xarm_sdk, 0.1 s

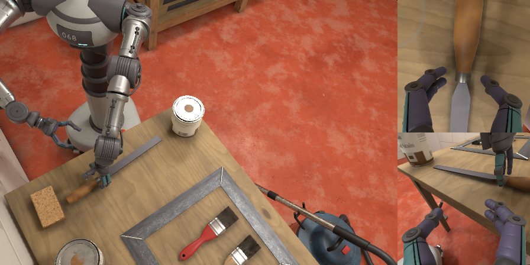R 403 66 853, 8 92 -38, 100 -9 0, 50, tips 0 -31 96, 8 30 97, -8 30 97. L 513 171 822, 24 -20 -95, -63 -78 0, 41, tips 0 27 96, 8 -26 97, -8 -26 97. Camera 803 373 1772, -48 8 -87, -14 98 17
right.set_servo_cartesian([403.3, 65.5, 852.7, -179.9, -67.8, 84.7])
right.set_gripper_position(515)
right.move_thumb(0.0, -31.2, 95.9)
right.move_index(7.6, 30.5, 96.7)
right.move_middle(-7.6, 30.5, 96.7)
left.set_servo_cartesian([512.5, 171.2, 822.4, 179.9, -18.0, -38.7])
left.set_gripper_position(423)
left.move_thumb(0.0, 26.5, 96.1)
left.move_index(7.6, -26.2, 96.8)
left.move_middle(-7.6, -26.2, 96.8)

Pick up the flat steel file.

right.set_servo_cartesian([403.3, 65.5, 852.4, -179.9, -67.8, 84.7])
right.set_gripper_position(521)
right.move_index(7.6, 31.0, 96.6)
right.move_middle(-7.6, 31.0, 96.6)
left.set_servo_cartesian([513.0, 170.2, 818.5, 179.9, -18.0, -38.8])
left.set_gripper_position(426)
left.move_thumb(0.0, 26.1, 96.2)
left.move_index(7.6, -25.7, 96.8)
left.move_middle(-7.6, -25.7, 96.8)
